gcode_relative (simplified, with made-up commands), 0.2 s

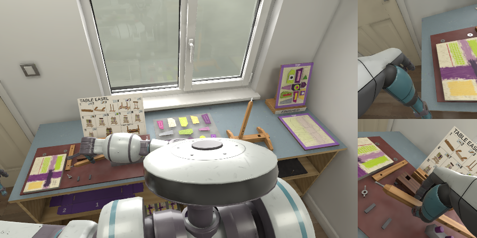R 719 437 98, 0 0 -100, 97 25 0, 14, tips 21 42 152, 28 76 154, 6 77 154. L 642 876 87, -5 -24 -97, -93 -35 14, 84, tips 22 14 152, 22 -128 153, 8 -55 93. Base. Camera -136 110 1112, 73 -16 -67, -19 -98 2

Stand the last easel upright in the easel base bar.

T1 G91 G1 X1.4 Y-2.0 Z20.6 A-0.4 B-0.5 C0.5 S0.0
T2 G91 G1 X0.0 Y0.0 Z0.0 A0.0 B0.0 C0.0 S84.6
